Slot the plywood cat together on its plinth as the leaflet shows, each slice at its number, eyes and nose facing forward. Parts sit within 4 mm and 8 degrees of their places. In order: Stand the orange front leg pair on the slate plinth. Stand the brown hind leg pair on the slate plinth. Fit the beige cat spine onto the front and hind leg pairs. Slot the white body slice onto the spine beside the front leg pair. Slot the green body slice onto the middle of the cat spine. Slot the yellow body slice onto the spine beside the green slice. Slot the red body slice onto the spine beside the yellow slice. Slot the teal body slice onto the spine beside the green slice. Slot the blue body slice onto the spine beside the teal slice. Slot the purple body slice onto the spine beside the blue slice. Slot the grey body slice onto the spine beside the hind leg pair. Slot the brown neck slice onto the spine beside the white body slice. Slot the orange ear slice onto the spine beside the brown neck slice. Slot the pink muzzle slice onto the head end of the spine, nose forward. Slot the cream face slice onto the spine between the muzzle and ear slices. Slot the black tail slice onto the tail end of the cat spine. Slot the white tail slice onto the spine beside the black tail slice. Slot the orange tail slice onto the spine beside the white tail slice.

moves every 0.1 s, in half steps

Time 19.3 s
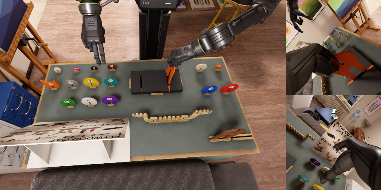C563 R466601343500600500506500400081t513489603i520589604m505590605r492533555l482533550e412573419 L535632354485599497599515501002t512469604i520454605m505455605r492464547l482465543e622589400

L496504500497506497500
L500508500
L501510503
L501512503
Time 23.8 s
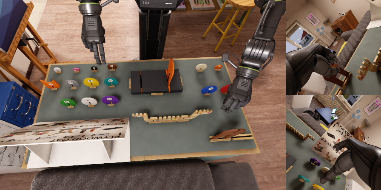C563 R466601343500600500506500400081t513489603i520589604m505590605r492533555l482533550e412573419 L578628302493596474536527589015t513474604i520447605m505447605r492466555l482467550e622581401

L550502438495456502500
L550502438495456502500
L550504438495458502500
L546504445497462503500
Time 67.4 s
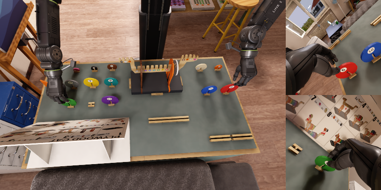C563 R415657323501599488506488401003t513530605i520545605m505545605r491534556l482533550e419577414 L609648342501599488495512599015t513475605i520447605m506447605r492467555l482467550e639559420

R501496503t502515495i498496498m499493497r500500497l501500498
R501484503t502515495i499494498
R503470503500496500500t501513495l500500498
R514452508500490500500m500492496r500500498l500500498
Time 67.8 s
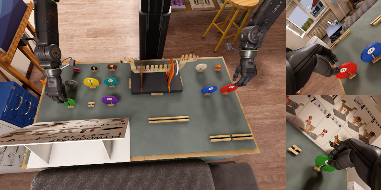C563 R415654323501599488507488401002t513532604i520546605m505545606r491534553l482533547e418575415 L609648342501599488495512599015t513475605i520447605m506447605r492467555l482467550e639559420

R532438513500480500500r500500498
R556426522500470500500
R575420528500462500500r500500498l500501498e463446522
R593418533501458498500
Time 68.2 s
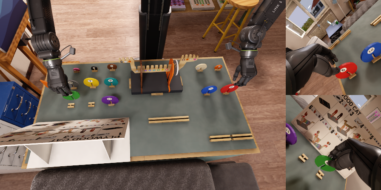C563 R423643326502599488522487403001t513531604i520546605m506545606r492534551l482534546e411566418 L609648342501599488495512599015t513475605i520447605m506447605r492467555l482467550e639559420

R600420535501456498500
R606420536501456498500r500501498l500501498
R606422536500454500500
R606422536500454500500
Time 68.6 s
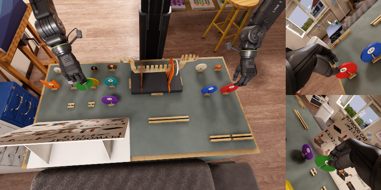C563 R444627332505599489551488415001t513531604i520546605m506545606r492535548l482535543e407559422 L609648342501599488495512599015t513475605i520447605m506447605r492467555l482467550e639559420

R606424536501454498500e500478496
R606424536501456498500r500501499e506478485
R606426536501454498500e510478480
R608428537501454498500e513480477
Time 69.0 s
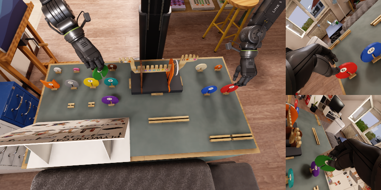C563 R460616338508599490569488429001t513531604i520546605m506545606r492535548l482535543e407555421 L609648342501599488495512599015t513475605i520447605m506447605r492467555l482467550e639559419

R610432537501454498500
R614440537501454498500
R618452538501454498500
R622468540501456498500
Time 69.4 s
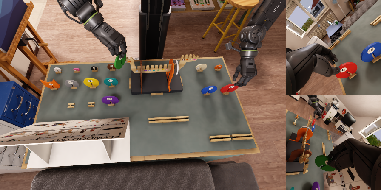C563 R481605344511599493587487452001t513531604i520546605m506545606r492536547l482535543e411552415 L609648342501599488495512599015t513475605i520447605m506447605r492467555l482467550e639559420

R623482542500456500500e549500446
R625498543500456500500e556506445
R621512542500456500500e567510440
R616528540501456498500
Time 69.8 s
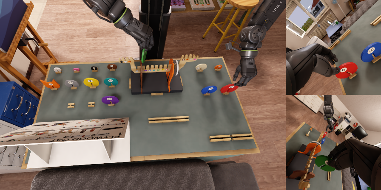C563 R506605352512599497597488480001t513531604i520546605m506545606r492536547l482535543e420553405 L609648342501599488495512599015t513475605i520447605m506447605r492467555l482467550e639559420

R606542536501458498500
R585552530499464497500
R558558521498470499500
R529552514498480499500
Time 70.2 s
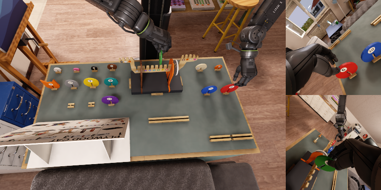C563 R521614357513599500599487502001t513531604i520546605m506545606r492536547l482535543e432560398 L609648342501599488495512599015t513475605i520447605m506447605r492467555l482467550e639559420

R510540508
R500522504500496500500
hold
hold
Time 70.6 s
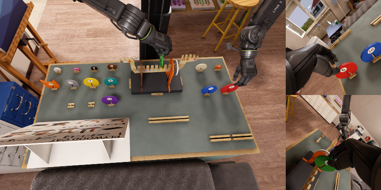C563 R521618357512599500599488506001t513531604i520546605m506545606r492536547l482535543e435564397 L609648342501599488495512599015t513475605i520447605m506447605r492467555l482467550e639559420

hold
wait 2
R495500502t502513495r500501499
R493500501
hold
